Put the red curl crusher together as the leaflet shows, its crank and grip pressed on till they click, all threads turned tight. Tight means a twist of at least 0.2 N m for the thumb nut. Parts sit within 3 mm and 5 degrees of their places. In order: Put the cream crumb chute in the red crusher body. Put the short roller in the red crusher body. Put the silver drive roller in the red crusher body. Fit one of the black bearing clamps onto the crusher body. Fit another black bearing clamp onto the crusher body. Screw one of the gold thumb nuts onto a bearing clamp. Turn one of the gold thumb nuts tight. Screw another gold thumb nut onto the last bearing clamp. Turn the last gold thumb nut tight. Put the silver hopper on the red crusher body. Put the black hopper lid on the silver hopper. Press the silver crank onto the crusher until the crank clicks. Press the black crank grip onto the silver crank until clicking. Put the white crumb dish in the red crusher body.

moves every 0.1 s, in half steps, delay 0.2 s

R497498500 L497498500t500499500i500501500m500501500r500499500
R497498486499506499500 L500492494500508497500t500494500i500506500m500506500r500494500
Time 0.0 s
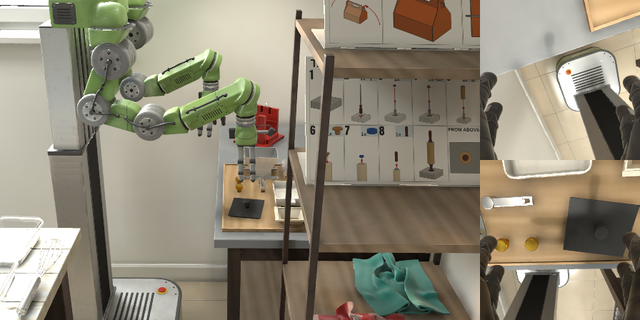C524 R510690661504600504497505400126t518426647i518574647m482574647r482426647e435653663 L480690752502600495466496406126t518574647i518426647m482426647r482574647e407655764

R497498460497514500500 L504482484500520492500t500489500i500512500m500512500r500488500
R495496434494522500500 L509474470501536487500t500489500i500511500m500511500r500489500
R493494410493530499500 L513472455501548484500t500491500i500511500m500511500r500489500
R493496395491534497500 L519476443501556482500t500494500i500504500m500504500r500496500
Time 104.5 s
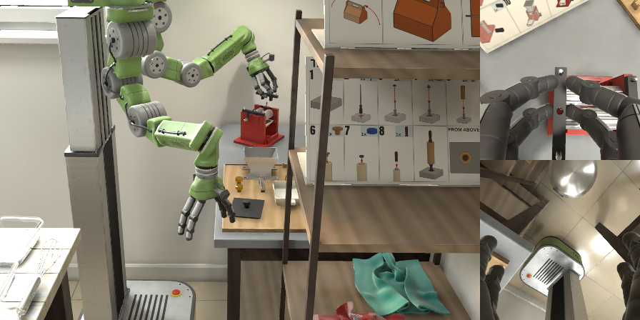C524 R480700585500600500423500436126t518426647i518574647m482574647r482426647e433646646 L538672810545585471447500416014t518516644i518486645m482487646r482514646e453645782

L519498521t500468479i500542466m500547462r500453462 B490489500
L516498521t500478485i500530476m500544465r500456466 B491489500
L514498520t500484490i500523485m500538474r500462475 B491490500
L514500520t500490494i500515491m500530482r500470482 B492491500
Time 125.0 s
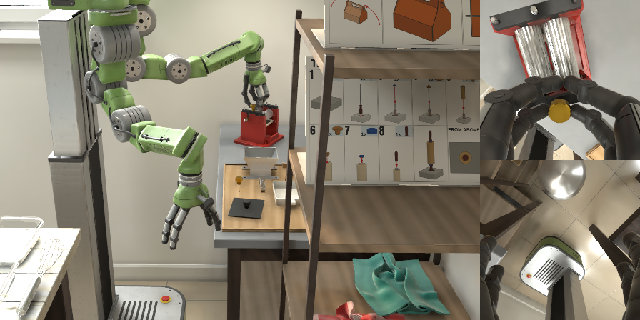C524 R472700576500600500423500436126t518426647i518574647m482574647r482426647e425645636 L523679790510599508567499426000t518510643i518495642m482482646r482519646e447635760

L504500487500616500500t500493497i500510495m500525489r500475489
L501500487499616499500t500496498i500505497m500521491r500479491
L497500486499616499500t500503501i500496502m500511496r500489496
L494500486500616500500t500509503i500488504m500503499r500497499
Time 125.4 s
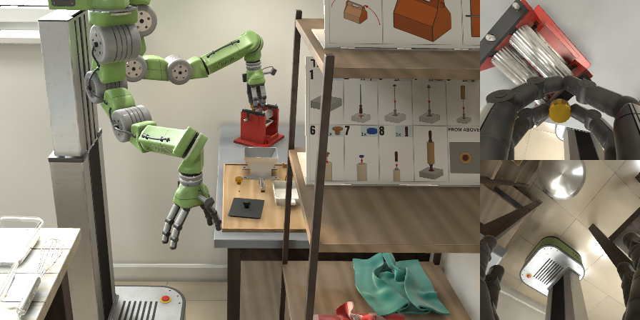C524 R472700576500600500423500436126t518426647i518574647m482574647r482426647e425645637 L524679788513599499502499400000t518509642i518497641m482482646r482518646e447637761

L493500487500618500500t500508503i500489504
L489500489499618499500t500499500i500501500m500513496r500487496
L487500490499618499500t500489495i500515493m500522491r500478491
L484498493500616500500t500486494i500519491m500525489r500475489
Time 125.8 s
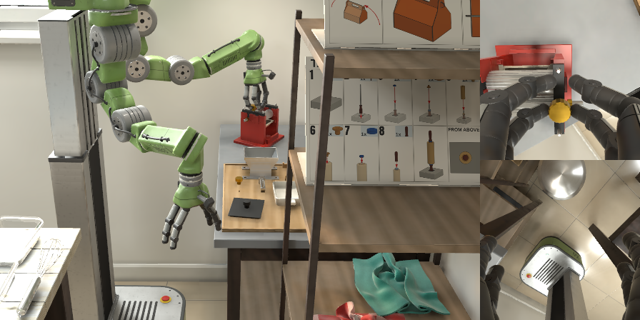C524 R472700576500600500423500436126t518426647i518574647m482574647r482426647e425645637 L523679785509599490427499431011t518516645i518488644m482482646r482519646e449638763

L483498497500616500500t500491496i500512494e513474504
Re501504499 L483498500500618500500t500497499i500505498m500521491r500479491e510462501
L483498503500616500500t500504501i500495502m500511496r500489496
L483498506500616500500t500510503i500488504m500503499r500497499
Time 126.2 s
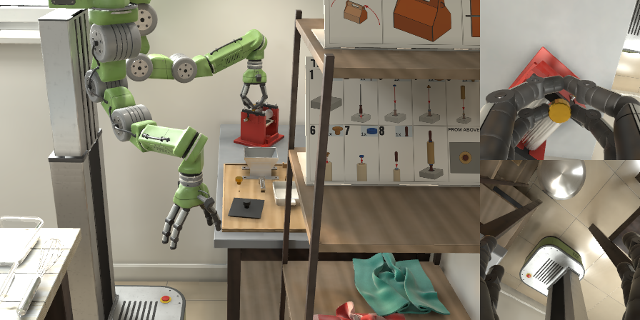C524 R472700575500600500423500436126t518426647i518574647m482574647r482426647e425645636 L520679784498599487400499508000t518509642i518497641m482483646r482518646e451634764

L486500509500618500500t500508503
L487500510500616500500t500499500i500501500m500513496r500488496
L489500511500616500500t500488496i500515494m500523491r500478491
L492498514500618500500t500486494i500519491m500526489r500475489
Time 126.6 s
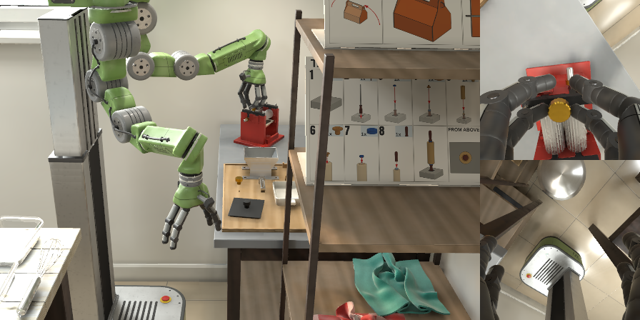C524 R472700576500600500423500436126t518426647i518574647m482574647r482426647e425646636 L517679785489599492438500579012t518516645i518488644m482481646r482518646e453634763

L495498517500618500500t500491496i500513494m500525489
L497498517501616499500t500497498i500504497m500521491r500479491
L502498516501616499500t500504501i500495502m500511496r500490496
L503498514501616499500t500510503i500487504m500504499r500498499
